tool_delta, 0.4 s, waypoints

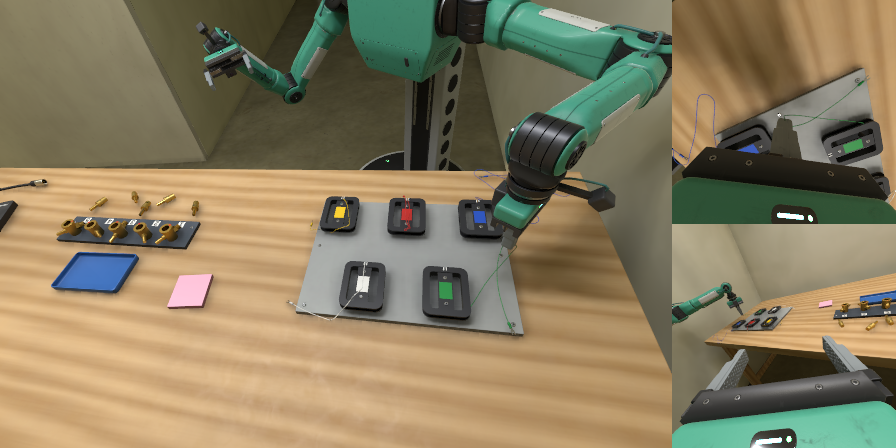R -363 401 982, 35 16 -92, -93 15 -33, 110. L 251 515 390, 0 100 -1, -71 -1 -70, 0. Camera 586, -10 74 67, 99 13 0

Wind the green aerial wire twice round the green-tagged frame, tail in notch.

R500501500500500500500 L496494511501499492500
